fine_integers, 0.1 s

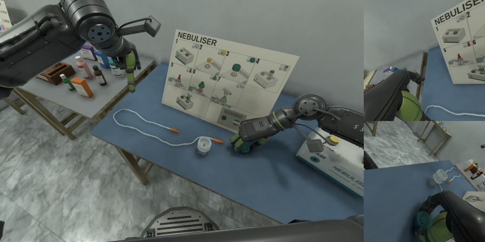R 332 -249 19, 0 0 -100, 9 100 0, 30, tips 15 24 124, 24 69 125, 6 70 125, -9 40 61, -21 40 55. L 512 108 209, 0 0 -100, -100 0 0, 96, tips 15 12 123, 23 -106 124, 6 -106 125, -10 -40 66, -21 -39 60. Base. Camera 97 -8 491, 62 -5 -78, -8 -100 0
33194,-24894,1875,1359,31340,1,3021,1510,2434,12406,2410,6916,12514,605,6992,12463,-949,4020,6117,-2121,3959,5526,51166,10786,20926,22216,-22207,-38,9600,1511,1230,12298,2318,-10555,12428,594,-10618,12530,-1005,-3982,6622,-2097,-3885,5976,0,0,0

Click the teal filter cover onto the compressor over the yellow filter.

33189,-24933,1972,1359,31341,-2,1512,1659,4636,11753,2210,5721,12163,605,5945,12113,-950,4021,5859,-2052,3996,5393,51153,10790,20933,22218,-22210,-16,9600,1508,1197,12309,2258,-10566,12423,551,-10620,12530,-1029,-4017,6598,-2063,-3886,5957,0,4,1
